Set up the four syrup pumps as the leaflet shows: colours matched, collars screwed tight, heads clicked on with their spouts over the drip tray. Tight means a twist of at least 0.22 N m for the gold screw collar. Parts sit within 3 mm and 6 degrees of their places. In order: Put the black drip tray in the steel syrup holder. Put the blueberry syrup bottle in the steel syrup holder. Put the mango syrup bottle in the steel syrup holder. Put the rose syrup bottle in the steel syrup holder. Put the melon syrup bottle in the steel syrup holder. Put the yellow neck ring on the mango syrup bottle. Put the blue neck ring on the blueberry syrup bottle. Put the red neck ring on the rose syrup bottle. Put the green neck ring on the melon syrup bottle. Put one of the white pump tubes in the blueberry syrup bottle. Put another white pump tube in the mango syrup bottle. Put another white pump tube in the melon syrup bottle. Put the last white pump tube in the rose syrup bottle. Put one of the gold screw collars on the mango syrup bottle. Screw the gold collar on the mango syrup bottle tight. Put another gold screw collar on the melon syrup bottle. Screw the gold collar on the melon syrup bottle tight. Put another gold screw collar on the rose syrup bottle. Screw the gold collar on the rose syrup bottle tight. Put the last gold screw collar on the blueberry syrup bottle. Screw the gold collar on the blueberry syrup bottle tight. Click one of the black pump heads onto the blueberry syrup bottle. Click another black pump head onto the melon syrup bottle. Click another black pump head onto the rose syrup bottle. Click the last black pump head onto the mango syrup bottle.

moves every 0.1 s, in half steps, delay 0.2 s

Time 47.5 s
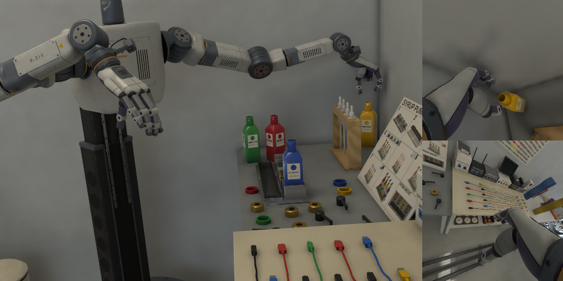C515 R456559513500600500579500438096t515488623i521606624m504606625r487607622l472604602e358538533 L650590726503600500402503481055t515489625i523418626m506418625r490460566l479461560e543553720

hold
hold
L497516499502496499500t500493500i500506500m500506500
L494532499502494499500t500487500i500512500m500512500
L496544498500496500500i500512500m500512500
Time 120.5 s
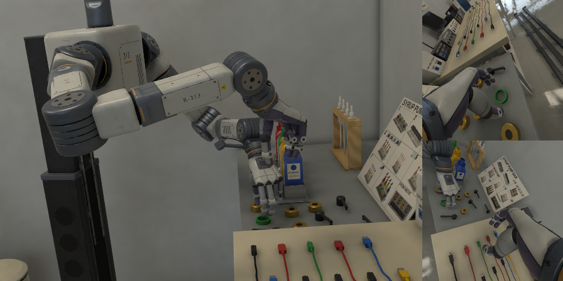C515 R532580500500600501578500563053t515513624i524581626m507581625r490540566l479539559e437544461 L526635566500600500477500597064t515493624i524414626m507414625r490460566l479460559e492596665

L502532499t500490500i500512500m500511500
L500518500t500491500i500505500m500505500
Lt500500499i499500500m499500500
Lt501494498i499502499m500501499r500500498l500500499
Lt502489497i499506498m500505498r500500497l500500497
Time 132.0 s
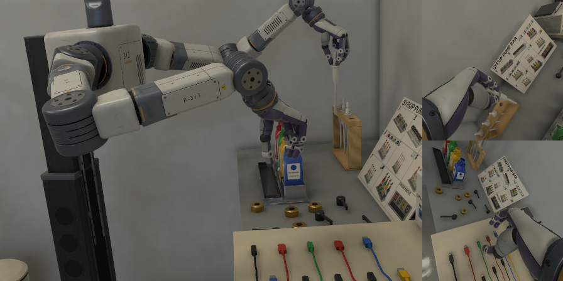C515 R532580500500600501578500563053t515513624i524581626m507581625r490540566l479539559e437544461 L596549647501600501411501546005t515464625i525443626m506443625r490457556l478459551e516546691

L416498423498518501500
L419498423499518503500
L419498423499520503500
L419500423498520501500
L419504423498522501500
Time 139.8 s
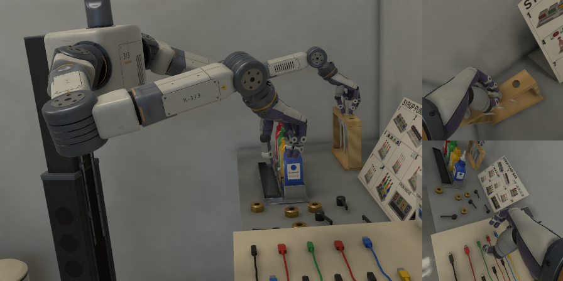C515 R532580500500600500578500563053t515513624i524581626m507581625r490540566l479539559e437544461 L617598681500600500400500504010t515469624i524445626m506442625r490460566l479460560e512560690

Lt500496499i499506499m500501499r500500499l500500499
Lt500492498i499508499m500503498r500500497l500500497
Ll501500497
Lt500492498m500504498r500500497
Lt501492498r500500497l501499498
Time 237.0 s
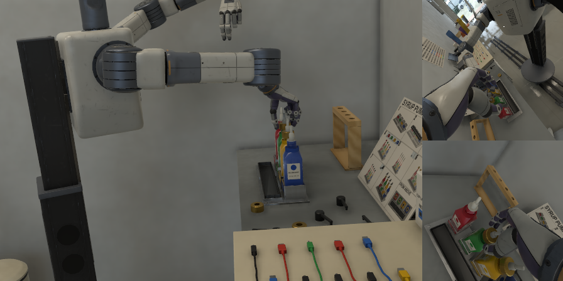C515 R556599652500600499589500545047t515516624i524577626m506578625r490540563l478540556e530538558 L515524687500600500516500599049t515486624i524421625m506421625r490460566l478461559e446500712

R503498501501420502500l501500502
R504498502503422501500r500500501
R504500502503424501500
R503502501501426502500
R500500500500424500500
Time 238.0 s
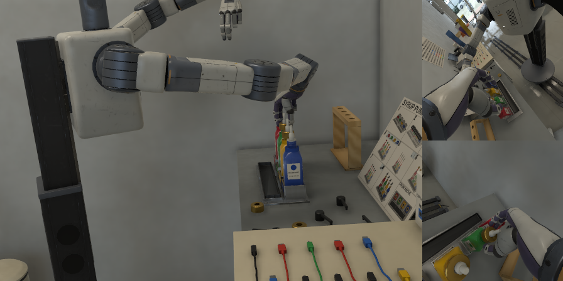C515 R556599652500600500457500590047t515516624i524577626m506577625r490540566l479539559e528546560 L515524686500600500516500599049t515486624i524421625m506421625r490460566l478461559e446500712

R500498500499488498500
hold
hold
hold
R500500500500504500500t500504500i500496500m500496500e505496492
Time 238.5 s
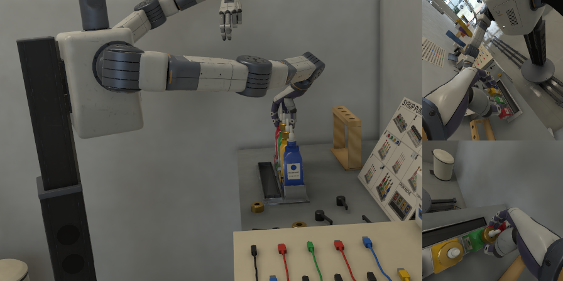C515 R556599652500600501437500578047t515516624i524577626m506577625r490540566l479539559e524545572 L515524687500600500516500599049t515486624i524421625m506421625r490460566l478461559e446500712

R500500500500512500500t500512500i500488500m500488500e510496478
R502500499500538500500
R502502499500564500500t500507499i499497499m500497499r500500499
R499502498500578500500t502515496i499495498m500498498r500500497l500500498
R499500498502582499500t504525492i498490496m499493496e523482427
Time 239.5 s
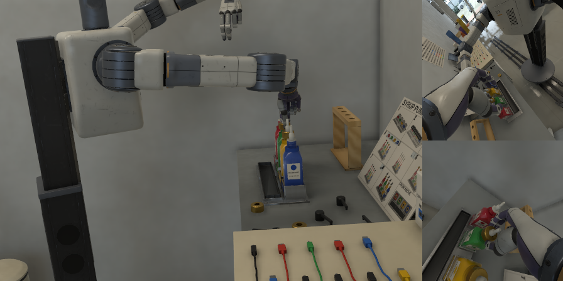C515 R556599652501600500515500599030t514525624i523571625m506569624r490540562l479539556e532540549 L515524686500600500516500599049t515486624i524421625m506421625r490460566l478461559e446500712

R501500502500586500500
R500500504500592500500r500501497l500501498
R499500503500598500500e488500560
R499500503500602500500
R501500502500604500500r499501499l500501498
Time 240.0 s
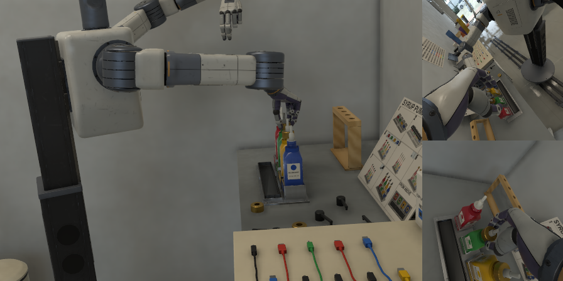C515 R556599651500600500577500564030t514524624i524570626m506568625r491540559l479540553e531540553 L515524686500600500516500599049t515486624i524421625m506421625r490460566l478461559e446500712

R501500502498606501500e463508596
R500502500497606499500
R500502500497604499500r500501499
R500502500498602501500
R499502498497580502500
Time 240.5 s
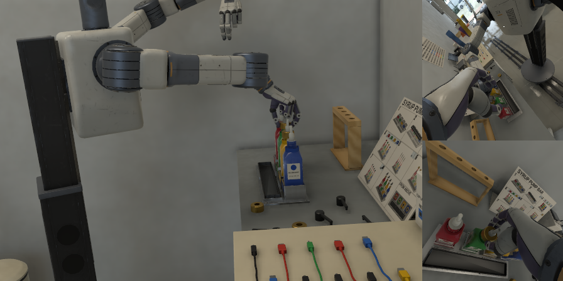C515 R556599652500600501598500478030t514524624i524570626m506568625r490542557l478541551e524541574 L515524686500600500516500599049t515486624i524421625m506421625r490460566l478461559e446500712

R496502498497542502500
R498502497
hold
hold
hold
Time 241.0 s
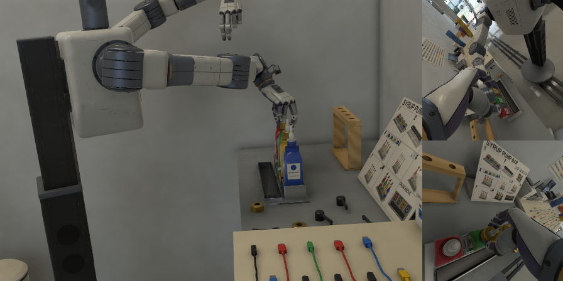C515 R556599652500600500572500430030t514524624i524570626m506568625r490542556l478541551e513543591 L515524687500600500516500599049t515486624i524421625m506421625r490460566l478461559e446500712

hold
R501502502
hold
Rt506527491m499489496r500501500
hold
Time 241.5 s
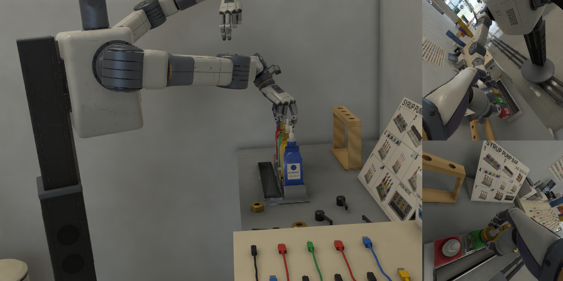C515 R556599652500600500572500430030t514524624i524570626m506568625r490542556l478541551e513543591 L515524686500600500516500599049t515486624i524421625m506421625r490460566l478461559e446500712

hold
R501502502500498500500t502514497i499492498m500494498
R500502500500488500500t499500500i500499500m501500500r500499500
R502502499500458500500t499498500i500502500m501502500e537494453
R503502501500426500500t499496500i500504500m500504500
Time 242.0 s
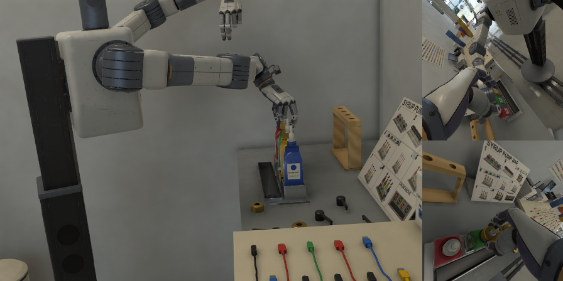C515 R556599652500600500573500432031t515524624i524571626m506568625r490543556l478541551e513543591 L515524686500600500516500599049t515486624i524421625m506421625r490460566l478461559e446500712

R502502499500406500500t500493500i500508500m500508500r500499502l500499501
R499500498500398500500i500506500m500508500r500499504l500498505e555488402
R499500498500398500500t501496500i500503500m500505500
R498498501501398502500t501499500r500499506e536488407
R498498501501398502500t500501500r500499505
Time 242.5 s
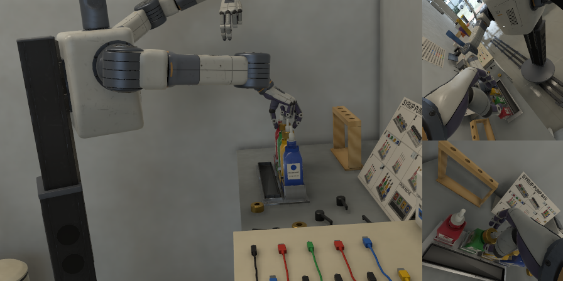C515 R556600652500600499600500498047t514516624i524578626m506577625r490541559l478540554e525541572 L515524686500600500516500599049t515486624i524421625m506421625r490460566l478461559e446500712

R500498500501398502500t500501500r500499505l501500502e520494426
R502500499503402501500r500500502
R503498501503412501500r500500502e509490457
R503500501503418501500l500500502
R502498503502422499500
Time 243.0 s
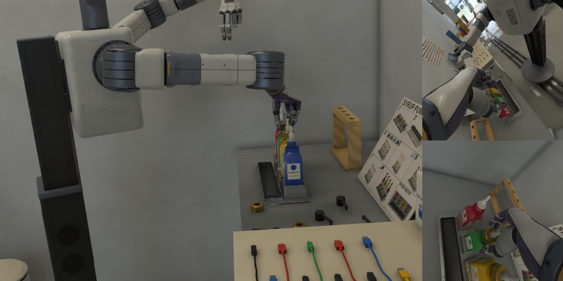C515 R556600652500600499570501571047t515516624i524578626m506578625r490540565l479539557e531539552 L515524686500600500516500599049t515486624i524421625m506421625r490460566l478461559e446500712

R503500501500424500500l500500502
R501498502501426502500
R500500500501424502500
R500500500500422500500
R501500502500422500500
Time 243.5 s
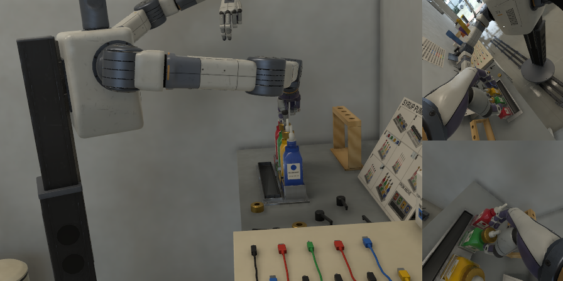C515 R556599652500600500500500600047t515516624i524578626m506578625r490540566l479539559e531543551 L515524686500600500516500599049t515486624i524421625m506421625r490460566l478461559e446500712

R501500502500422500500
R500502500500432500500
R498500501502458499500
hold
hold
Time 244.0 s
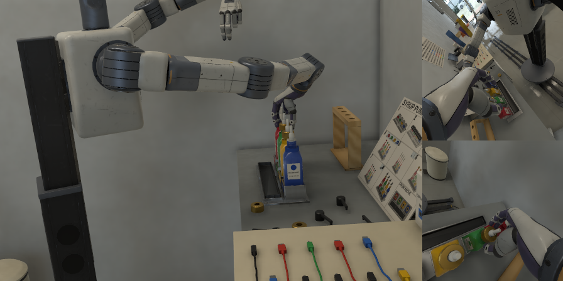C515 R556600652500600501439499580047t515516624i524578626m506578625r490540566l479539560e525546569 L515524687500600500516500599049t515486624i524421625m506421625r490460566l478461559e446500712

hold
hold
R500500500498504501500t500502500i500497499m500498500
R500500500498512501500t500512500i500487499m500489500
R502502499499538498500i500488500m500489500e524502440
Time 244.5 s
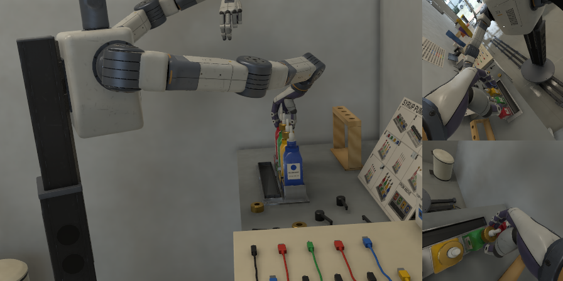C515 R556599652500600501437499578047t515516624i524578626m506578625r490540566l479539560e524545572 L515524686500600500516500599049t515486624i524421625m506421625r490460566l478461559e446500712

R502502499501564497500t500501500i500501500m500501500
R499500498502580499500t502508498i499499499m500501499r500500498l500500499
R499500498503582501500t503519494i498493497m500496497r500500497l500500497
R498500501501580502500t503525492i498488497m500490496l501500497e516468446
R498500504501576502500r500500497
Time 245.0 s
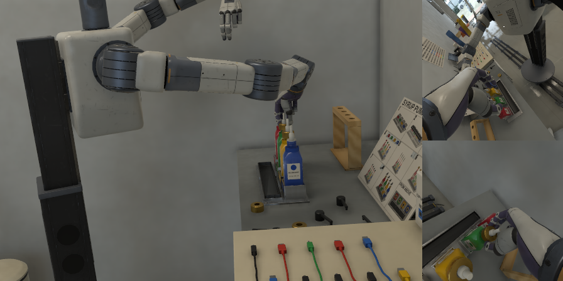C515 R556600652501600500480501598034t514523624i524572625m506572624r490540565l479539559e529546557 L515524686500600500516500599049t515486624i524421625m506421625r490460566l478461559e446500712

R498498504501574502500t504525492i498484496m500489497r500500497l501501498e504484481
R497500502501576502500l500500498e497524492
R498500501500586500500r500500497l500500498e492544510
R501500502500594500500r500500497l500500498
R502500503500602500500
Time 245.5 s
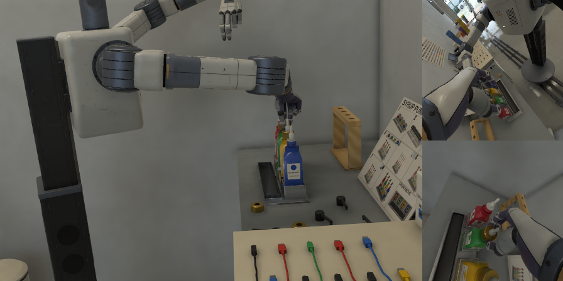C515 R556600652500600500547500588030t513526623i524571625m506569624r491540561l479540555e531542549 L515524686500600500516500599049t515486624i524421625m506421625r490460566l478461559e446500712

R502500503499606498500t506525492i498485497r499501497l500501498
R501500502499606498500
R500502500498606501500e470498592
R500502500498606501500i497485496r500501499l500501499
R502502499497604499500e453492607
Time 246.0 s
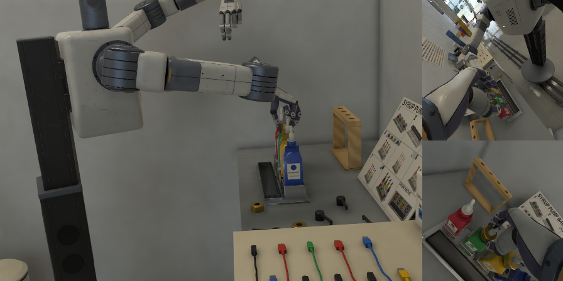C515 R556600652500600501599500517029t514526624i525571625m506568624r490541557l479541552e528548561 L515524687500600500516500599049t515486624i524421625m506421625r490460566l478461559e446500712

R500502500498598501500e448488601
R500502500498594501500r500502499e439480602
R499502498497568502500
R498502497497530502500
R498502497498508501500t506521494i498487497m500493498
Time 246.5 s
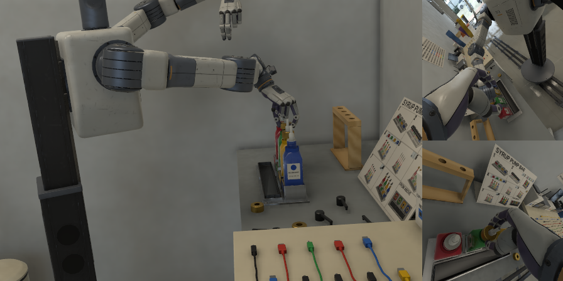C515 R556599652500600501580500441029t514525624i524571625m506568624r490542556l478541551e516545586 L515524686500600500516500599049t515486624i524421625m506421625r490460566l478461559e446500712

Rt505517496i498489497m500495499
hold
R500502500t503513497i498491498m500496499
R501502502500498500500t501505499i499497499m500499499
R500502500500488500500t500499500i500501500m500501500
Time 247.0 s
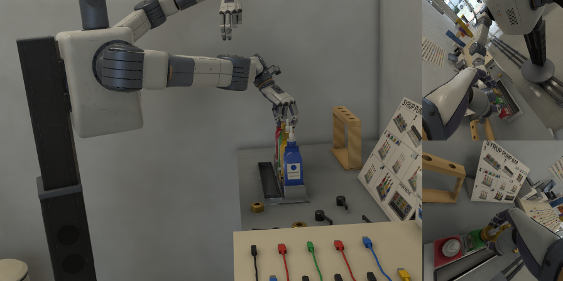C515 R556600652500600500572500431030t515525624i524571625m506569624r490543556l478541551e512544591 L515524686500600500516500599049t515486624i524421625m506421625r490460566l478461559e446500712

R502502499500458500500t500497500i500503500m500503500
R502502499500426500500t500495500i500505500m500505500
R502500499500406500500t500493500i500506500m500508501r500498504l500499502e560492404
R500500500500400500500t501493500i500503500m500508501r500499504l501498506
R499500498498398501500t500496500m500503501r500498507
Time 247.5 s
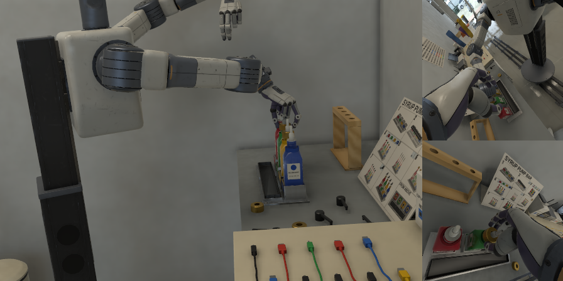C515 R556600652500600500589499454037t514521624i524574625m506572624r490543556l478541551e519545582 L515524687500600500516500599049t515486624i524421625m506421625r490460566l478461559e446500713

R500498500501398502500t500499500l500499502e536490407
R500498500501396502500t500501500r500500503l500500502
R500498500501398502500r500500502l500500502
R500498500501404502500r500500502e513494442
R503498501503410501500l500500502e511482460
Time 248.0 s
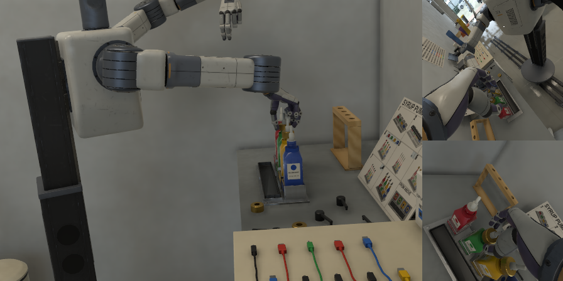C515 R556600652500600499590500543047t515515624i524578625m506577625r490541563l478539557e529542558 L515524687500600500516500599049t515486624i524421625m506421625r490460566l478461559e446500712

R503498501503418501500r500500502
R503498501502422499500
R503500501503424501500
R503500501501424502500
R501500502500422500500
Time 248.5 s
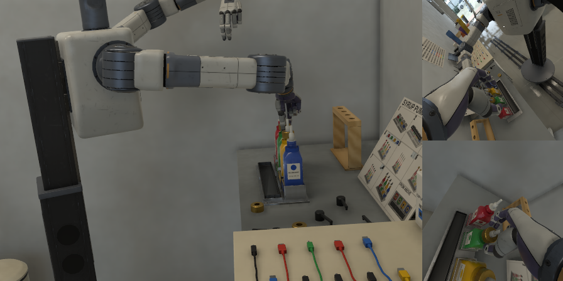C515 R556600652501600499532501595046t515516624i524578625m506577625r490541566l478539560e532541549 L515524687500600500516500599049t515486624i524421625m506421625r490460566l478461559e446500712

R501500502500422500500
R501500502500422500500
R500500500500422500500
R498500501500434500500
R498500501500462500500
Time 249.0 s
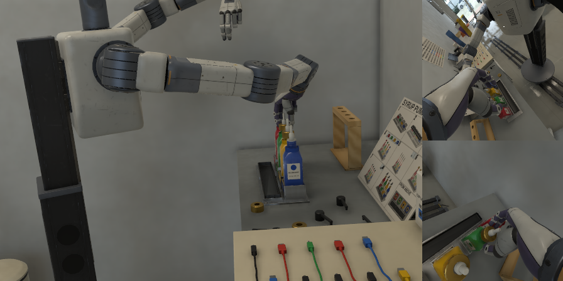C515 R556600652500600500464500593046t515516624i524577625m506577625r490541566l478539560e528547560 L515524686500600500516500599049t515486624i524421625m506421625r490460566l478461559e446500712

hold
hold
hold
hold
R500500500500504500500t500503500i500496500m500497500
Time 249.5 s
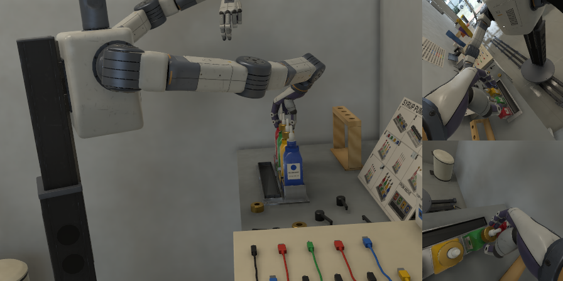C515 R556600652500600500437500578046t515516624i524577625m506577625r490541566l478539560e524546573 L515524686500600500516500599049t515486624i524421625m506421625r490460566l478461559e446500712

R500500500500512500500t500512500i500488500m500488500
R502500499499538498500e524504440
R502500499499564498500t500503500i499499500m500499500r500500499l501500500
R499500498502578499500t502512497i498496498m500499498r500500498l501500498
R498500501503580501500t504522494i498490497m500494497r500500497
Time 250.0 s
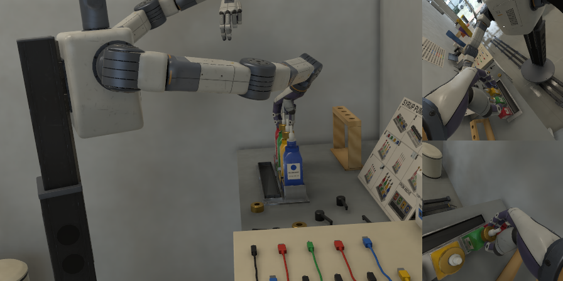C515 R556600652501600499448501585033t514522625i525571626m506568625r490541566l478539560e526546567 L515524687500600500516500599049t515486624i524421625m506421625r490460566l478461559e446500712

R498500501503578501500t504525492i498487496m500490496r500500497l501500497e517472447
R497500502503578501500t504520494m500492497r500500497
R498500501503576501500t504522493i498486496m500491496r500500497l500500498e508472479
R498500501501576502500m500491497r500500497l500500498
R499500503500578500500r500500497l500500498
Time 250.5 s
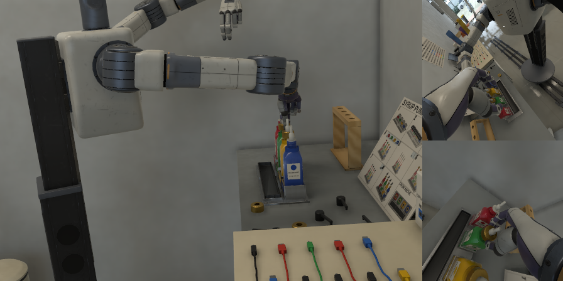C515 R556600652501600500522500598030t514525623i524571625m506569624r490541562l479539556e531542550 L515524686500600500516500599049t515486624i524421625m506421625r490460566l478461559e446500712

R499500503500580500500r500500497l500501498
R499500503500588500500
R500500504500598500500i498487497r499501497l500501498
R500500504499604498500
R501500502497604499500e471508586
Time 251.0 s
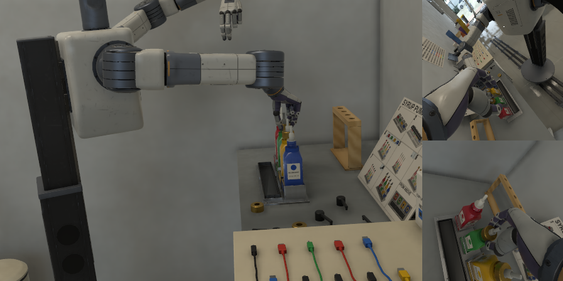C515 R556600652500600500582500557030t514525623i524571625m506569624r491540558l479540553e531539553 L515524686500600500516500599049t515486624i524421625m506421625r490460566l478461559e446500712

R503500501498604501500t505522493r500501499l500501499
R501500502498604501500e454508600
R500502500497602499500
R499502498497598499500r500502499
R497502499498580501500
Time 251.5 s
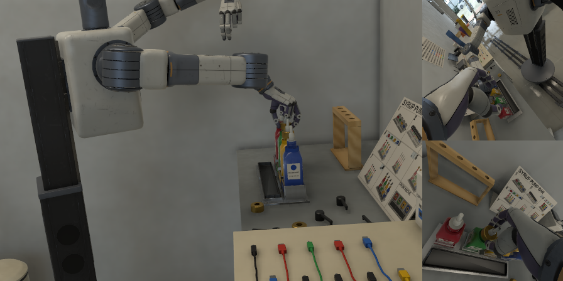C515 R556600652500600501595500469030t514525623i524571625m506569624r490542556l478542552e523542575 L515524686500600500516500599049t515486624i524421625m506421625r490460566l478461559e446500712

R497502499498544501500
Rt504520494m499493497l500500499
Rt504513497i499490498m499496499
hold
hold
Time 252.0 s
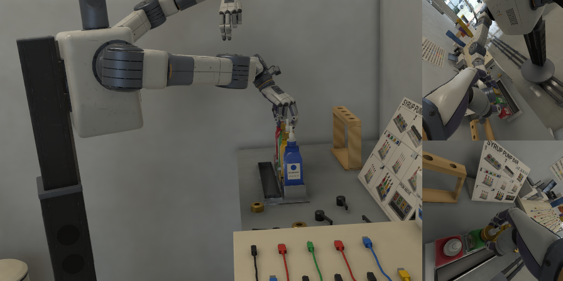C515 R556600652500600500572500431030t515525623i524571625m506568624r490543556l478542551e512543591 L515524687500600500516500599049t515486624i524421625m506421625r490460566l478461559e446500713

R500500500500498500500t502512497i499491498m501497499
R500500500500488500500t501505499i499496499m500499499
R502500499500458500500t500499500i500501500m500501500e537494453
R502500499500426500500t500497500i500503500m500503500
R502502499500408500500t500496500i500505500m500505500
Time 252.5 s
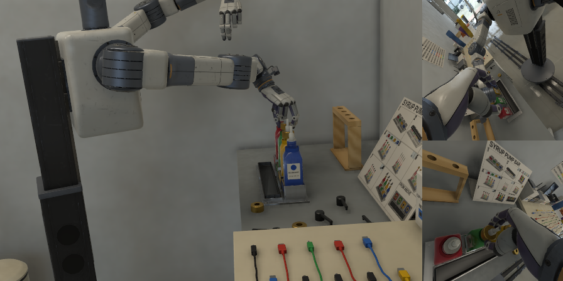C515 R556600652500600500577500436031t516524624i524572625m505568624r490544555l478542550e514543590 L515524687500600500516500599049t515486624i524421625m506421625r490460566l478461559e446500713

R500502500500400500500t500494500i500506500m500507501r500498504l501498502e552490402
R500500500500398500500t500494500i500503500m501507501r500499504l501498505
R499498498500398500500t499495501m501504501r500498507l501499504e537484408
R500500500501396502500r500499504l500499503
R500500500501398502500t500500501r500500503l500499504
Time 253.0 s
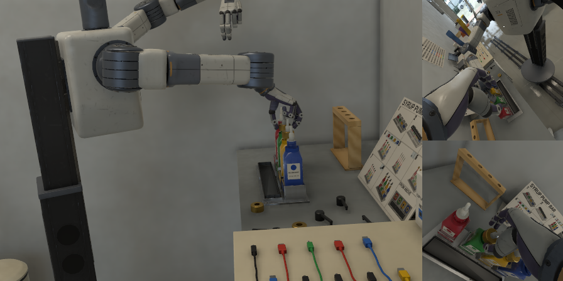C515 R556600652501600499599500516046t516517624i524578625m506577625r490542559l478540554e527541568 L515524686500600500516500599049t515486624i524421625m506421625r490460566l478461559e446500712

R502500499501404502500t500502500r500500502e513496442
R500500500501410502500r500500502l501500504e509486457
R503498501503418501500r500500502l501500502
R504498502503424501500r500500502
R503500501501426502500r500499501
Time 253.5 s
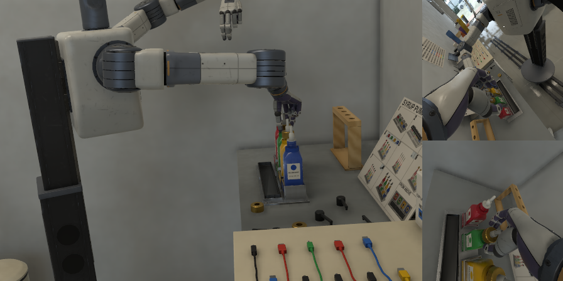C515 R556600652500600499557501582047t515516625i524578625m506578625r490541564l478539558e532538551 L515524686500600500516500599049t515486624i524421625m506421625r490460566l478461559e446500712

R501500502501426502500r500499501
R500500500500424500500
R500500500502422499500
R501500502500422500500
R501502502500422500500
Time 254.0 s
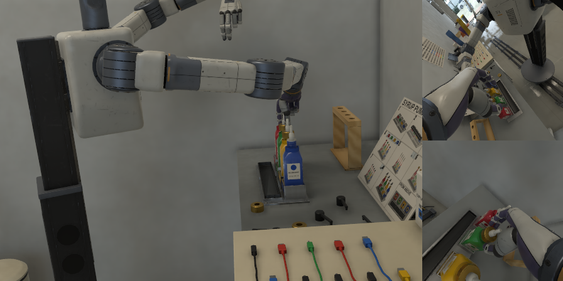C515 R556600652500600500486500599046t515516624i524578625m506578625r490540566l479539560e530545553 L515524686500600500516500599049t515486624i524421625m506421625r490460566l478461559e446500712

R498500501500432500500
R498500501500460500500
hold
hold
hold
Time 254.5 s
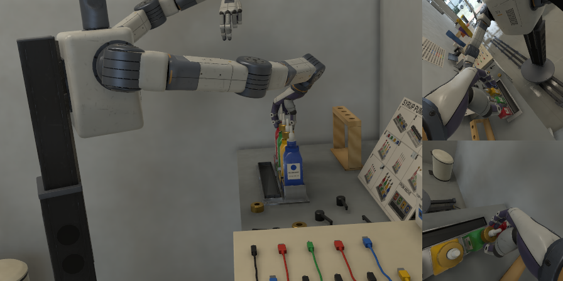C515 R556600652500600501437499578046t515516624i524578625m506578625r490540566l479539560e524546572 L515524687500600500516500599049t515486624i524421625m506421625r490460566l478461559e446500712

hold
R500500500500504500500t500502500i499498500m500498500
R500500500500512500500t500512500i499488500m500488500
R502502499499538498500e524502440
R502500499500566500500t500504500i500498500m500499500
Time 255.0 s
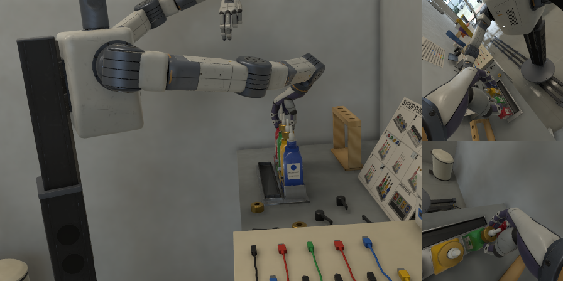C515 R556600652500600500439500579044t515517625i524577625m506576625r490540566l479539560e524545572 L515524687500600500516500599049t515486624i524421625m506421625r490460566l478461559e446500712

R499500498503578501500t501511497i499497499m500500499r500500498l500501498
R497500499503578501500t504522493i499492497m500495496r500500497l500500497
R497500502500576500500t504525492i499488497m499490496l501500497e516468450
R498500504500576500500i498486496r500500497l501500497
R498500501500576500500t504524492i497481495m500489497r500500497e506480480
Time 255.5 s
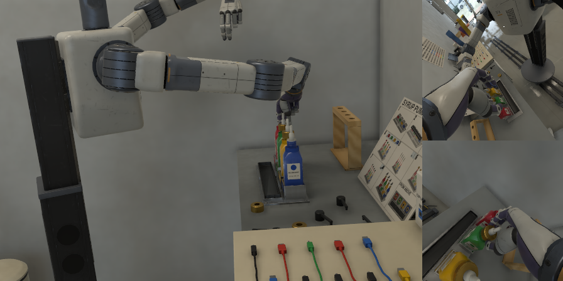C515 R556600651501600500493500600030t514526624i524573625m506569624r490540564l479539557e530545554 L515524686500600500516500599049t515486624i524421625m506421625r490460566l478461559e446500712

R498500501501576502500t505524492l500500498e498520489
R500500500501584502500r500500497l500500498e492542503
R501500502500594500500
R499500503499602498500t505526491r500501497l500501498
R499500503499604498500
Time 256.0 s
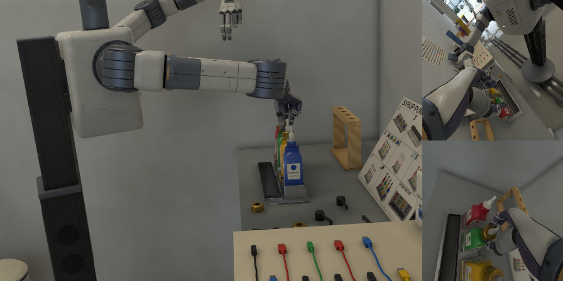C515 R556600651500600500560500580029t514526624i524572625m506567624r490540560l479539554e531544549 L515524686500600500516500599049t515486624i524421625m506421625r490460566l478461559e446500712

R499500503500606500500
R501500502500606500500m500491497r499501498l500501499e470506592
R503502501498606501500e463494599
R503502501497604499500
R500502500497600499500r500502499l500501499
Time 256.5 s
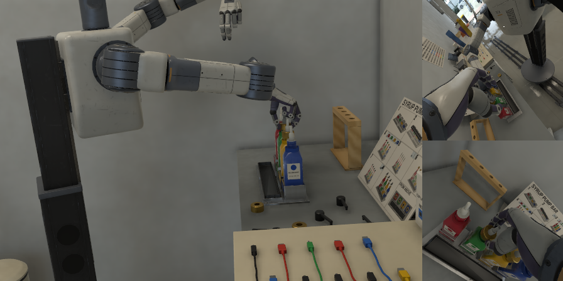C515 R556600652500600501600500500029t514526624i524572625m506567624r490542557l479541552e526547566 L515524686500600500516500599049t515486624i524421625m506421625r490460566l478461559e446500712

R497502499498596501500e438488600
R497502499498570501500
R499502498498534501500
R498502497498510501500
Rt505517495i498486497m500495499
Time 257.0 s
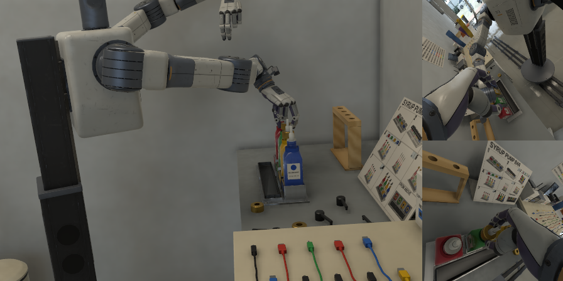C515 R556600652500600500573500432029t514526624i524572625m506567624r490543556l478542551e513545590 L515524687500600500516500599049t515486624i524421625m506421625r490460566l478461559e446500712

hold
Rt504514497i498489498m500496499
R501502502500498500500t501506499i499496499m500499500e503492498
R503502501500490500500t499500500i500501500m500501500
R502502499500460500500t499498500i500503500m500503500
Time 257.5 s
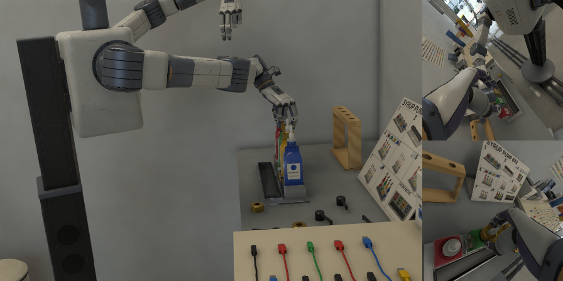C515 R556600652500600499572500430029t516525624i524572626m506567624r490543556l478542551e512545591 L515524686500600500516500599049t515486624i524421625m506421625r490460566l478461559e446500712

R502502499501426502500t499496500i500505500m500505500
R502500499501404502500t499491500i500507500m501509501r500499502l500499501
R501498497500396500500t500491500i500503500m501509501r500498506l501498505e555488400
R499500498500392500500t501493500i500500499m501506501r500498504l500498504
R498500501500390500500t501498500i500498500m500501500r500498507
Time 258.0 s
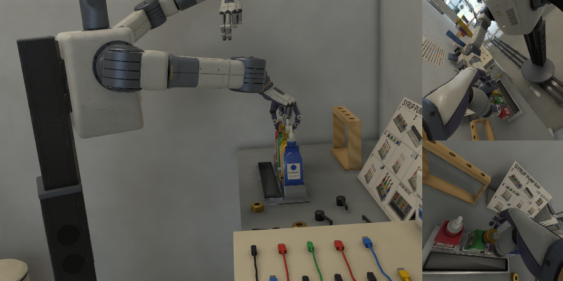C515 R556600652500600500598500479044t514518624i524579626m506575625r490543557l478541551e522544577 L515524686500600500516500599049t515486624i524421625m506421625r490460566l478461559e446500712

R498500501501390502500t501501500l501498503e528492409
R500500500501392502500t500503500r500499505
R502498499503402501500r500500502e514486444
R503498501503412501500r500500501l500500501
R503496501503422501500l500501501
